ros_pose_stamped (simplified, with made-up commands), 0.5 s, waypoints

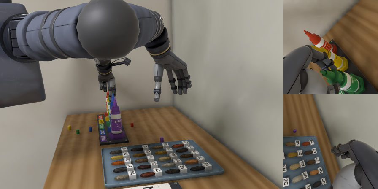R 406 -315 237, 0 0 -100, 96 30 0, 96, tips 15 -12 123, 21 106 124, 4 106 125, -13 107 122, -28 104 102. L 534 207 141, 0 0 -100, -61 -79 0, 23, tips 15 -27 124, 24 -66 125, 6 -64 125, -10 -43 56, -22 -42 51. Base. Camera -173 -949 395, 60 78 -18, 79 -61 -5
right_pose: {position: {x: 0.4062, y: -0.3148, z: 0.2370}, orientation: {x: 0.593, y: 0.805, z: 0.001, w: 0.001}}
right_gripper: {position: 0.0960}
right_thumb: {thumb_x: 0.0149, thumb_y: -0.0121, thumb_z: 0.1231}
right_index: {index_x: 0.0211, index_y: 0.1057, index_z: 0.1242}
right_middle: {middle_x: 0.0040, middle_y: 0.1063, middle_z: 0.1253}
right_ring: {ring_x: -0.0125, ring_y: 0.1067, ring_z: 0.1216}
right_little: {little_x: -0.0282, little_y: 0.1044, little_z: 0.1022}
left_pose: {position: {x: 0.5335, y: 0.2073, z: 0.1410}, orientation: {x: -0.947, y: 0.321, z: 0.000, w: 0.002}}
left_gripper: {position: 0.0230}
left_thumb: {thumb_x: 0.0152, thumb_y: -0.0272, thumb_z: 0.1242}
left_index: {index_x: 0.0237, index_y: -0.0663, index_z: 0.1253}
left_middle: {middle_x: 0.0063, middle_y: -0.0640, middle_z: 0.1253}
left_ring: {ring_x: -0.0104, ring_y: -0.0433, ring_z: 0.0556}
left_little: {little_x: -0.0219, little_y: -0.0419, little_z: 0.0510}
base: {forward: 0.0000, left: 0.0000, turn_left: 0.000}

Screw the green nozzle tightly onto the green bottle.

right_pose: {position: {x: 0.4063, y: -0.3149, z: 0.2370}, orientation: {x: 0.593, y: 0.805, z: 0.001, w: 0.001}}
left_pose: {position: {x: 0.5326, y: 0.2074, z: 0.1381}, orientation: {x: -0.947, y: 0.321, z: -0.001, w: 0.002}}
left_gripper: {position: 0.0074}
left_thumb: {thumb_x: 0.0157, thumb_y: -0.0481, thumb_z: 0.1177}
left_index: {index_x: 0.0227, index_y: -0.0557, index_z: 0.1223}
left_middle: {middle_x: 0.0058, middle_y: -0.0534, middle_z: 0.1213}
left_ring: {ring_x: -0.0107, ring_y: -0.0436, ring_z: 0.0553}
left_little: {little_x: -0.0212, little_y: -0.0410, little_z: 0.0517}
